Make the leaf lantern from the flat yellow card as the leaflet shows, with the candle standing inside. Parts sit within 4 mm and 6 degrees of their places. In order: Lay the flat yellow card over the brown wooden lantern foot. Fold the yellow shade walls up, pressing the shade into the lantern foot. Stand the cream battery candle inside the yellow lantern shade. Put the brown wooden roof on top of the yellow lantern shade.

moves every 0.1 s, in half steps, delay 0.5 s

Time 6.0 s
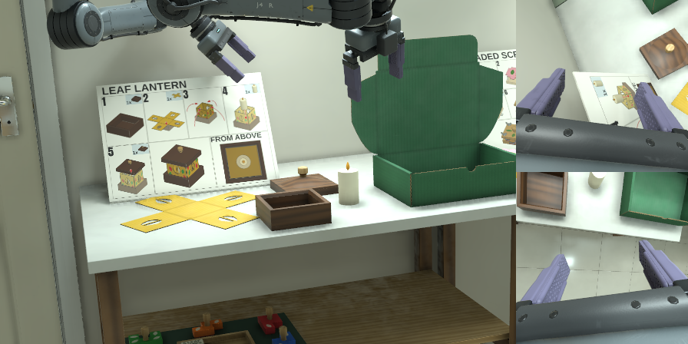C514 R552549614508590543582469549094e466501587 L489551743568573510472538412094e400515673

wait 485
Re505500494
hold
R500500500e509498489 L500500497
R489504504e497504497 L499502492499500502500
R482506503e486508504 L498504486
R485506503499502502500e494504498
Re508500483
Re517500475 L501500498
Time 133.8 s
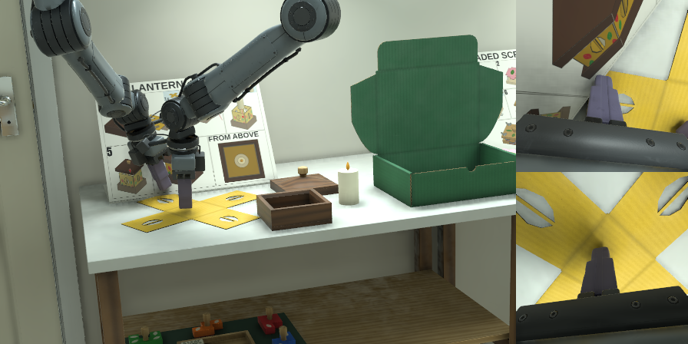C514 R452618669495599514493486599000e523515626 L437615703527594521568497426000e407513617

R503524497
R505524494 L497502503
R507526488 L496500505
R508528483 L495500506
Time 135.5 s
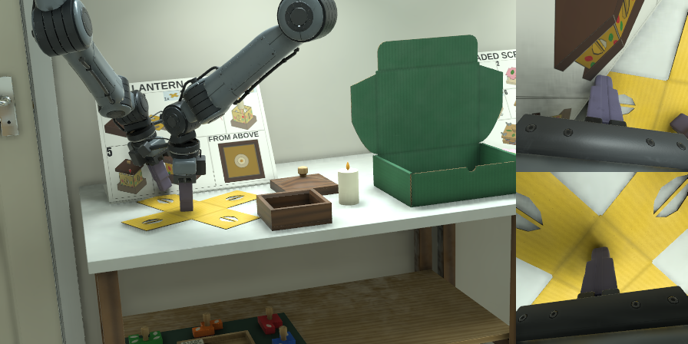C514 R452620669495599516493484598000e522515627 L437615703527594520567496426000e407513619

R509530482 L492500514
R511530480
hold
hold
hold
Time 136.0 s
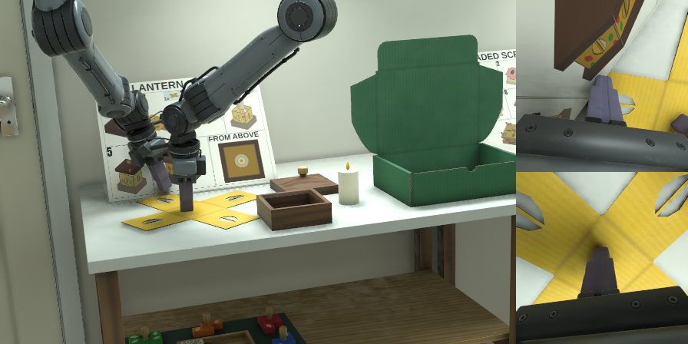C514 R452620669495599516494484598000e522515627 L437615703527594520567496426000e407513619

hold
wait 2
R509532482 L492498514
R511532480 L490498515
R512534479
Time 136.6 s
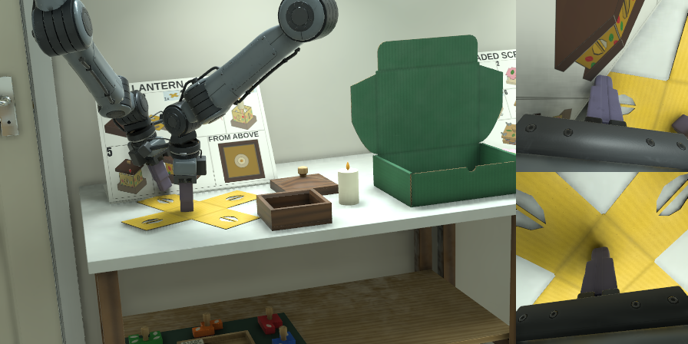C514 R452620669494599516494484598000e522515627 L437615703528594520567496426000e407513619

R512534479 L491498518
hold
hold
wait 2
R511534480
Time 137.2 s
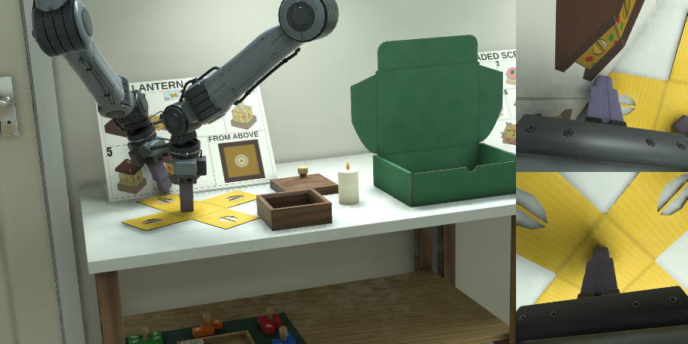C514 R453620668494599516494483598000e523515627 L437615703528594519567496426000e407513619

hold
R511534480
R512534479
R513534477
R512534476
R513534474
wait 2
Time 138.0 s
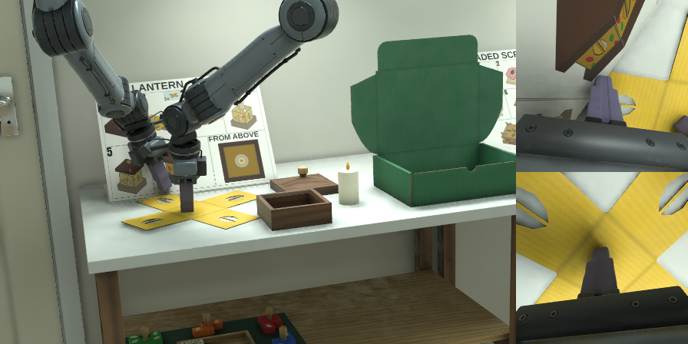C514 R453620668495599516494483598000e523515626 L437615703528594519566495425000e407513619

hold
R512534479
hold
hold
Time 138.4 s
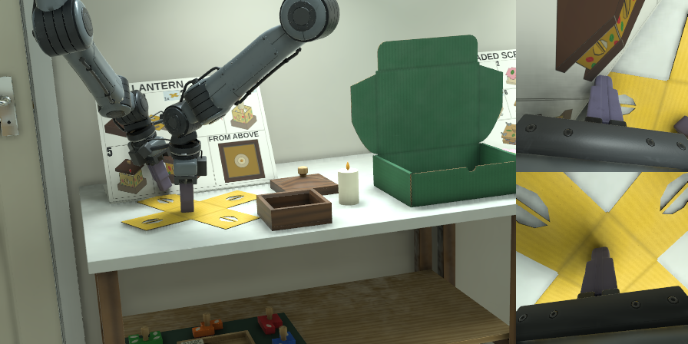C514 R453620667494598517494483598000e523515626 L437615704528594519566495425000e407513619

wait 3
R512534479 L489498517
hold
R513534477
R513536477 L488498518
hold
